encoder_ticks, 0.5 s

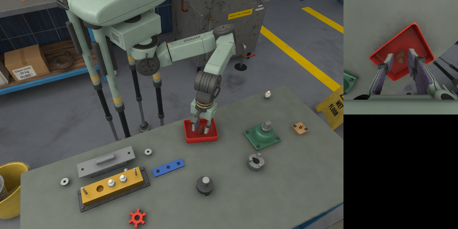R joints -57 102 75 122 71 96 7, 610 -40 902, 0 0 -100, -96 -27 0, 36. Torso joints 597. Base. Camera 958 -509 1670, -48 43 -77, 68 73 -2
1394,3214,2902,3440,2860,3137,2127,36,597,0,0,2048

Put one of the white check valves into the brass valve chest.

1391,3238,2861,3423,2825,3155,2122,56,597,0,0,2048
